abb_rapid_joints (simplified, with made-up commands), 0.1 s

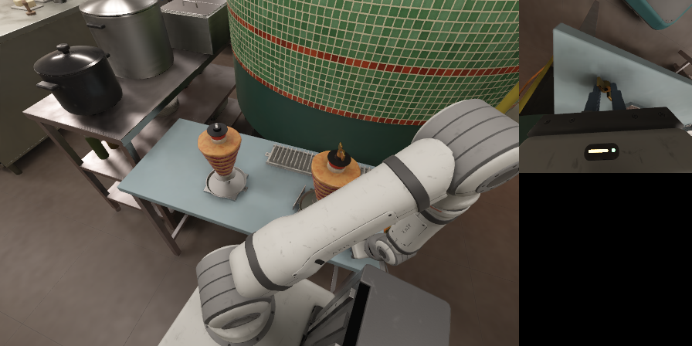R joints 134 48 126 84 22 -163, -167 -356 799, 22 -30 -93, 80 60 0, 18. Torso joints 560. Base. Head -61 50. Camera -40 83 1587, 31 -56 -77, -88 -48 0
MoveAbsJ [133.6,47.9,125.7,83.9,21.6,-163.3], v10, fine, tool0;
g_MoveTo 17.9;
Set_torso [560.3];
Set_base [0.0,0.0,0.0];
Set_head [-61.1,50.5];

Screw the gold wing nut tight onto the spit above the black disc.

MoveAbsJ [133.6,45.9,126.7,81.3,21.7,-160.6], v150, fine, tool0;
g_MoveTo 8.7;
Set_head [-61.0,50.5];
